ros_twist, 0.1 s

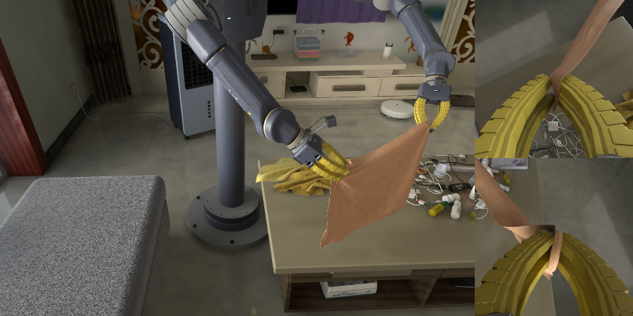R 817 -174 893, 58 58 -57, 70 -71 0, 0. L 816 244 890, 38 -55 -74, -82 -57 0, 0. Camera 1270 -849 1455, -68 48 -56, 58 82 -1

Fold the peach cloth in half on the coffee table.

right_twist: {linear: {x: 0.131, y: -0.015, z: -0.030}, angular: {x: 0.00, y: 0.00, z: -0.26}}
right_gripper: {position: 0.000}
left_twist: {linear: {x: 0.197, y: -0.010, z: -0.020}, angular: {x: -0.23, y: -0.21, z: 0.61}}
left_gripper: {position: 0.000}
